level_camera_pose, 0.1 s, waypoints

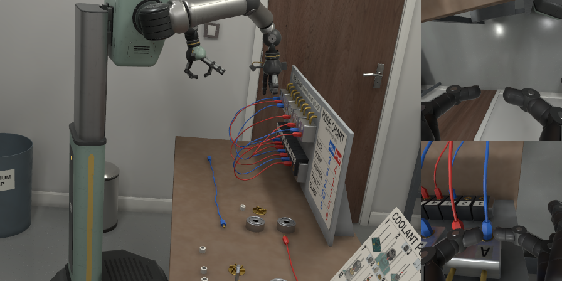R 317 577 2218, 14 99 -10, -8 11 99, 11, tips 0 -19 130, 23 78 145, 0 9 130, -23 86 142. L 11 583 2419, 31 95 -4, -94 31 17, 26, tips 0 23 129, 23 -103 129, 0 -21 131, -23 -102 129. Base. Camera 818, 3 34 94, 100 -9 0
R579644804514599490492511599011t500500500i500500500m500500500r500500500 L503646855531595496406531517026t500500500i500500500m500500500r500500500 B500500500

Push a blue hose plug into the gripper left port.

R571638803513599490492511599026t500494499i500514492m500511500r500511492 Li500499499
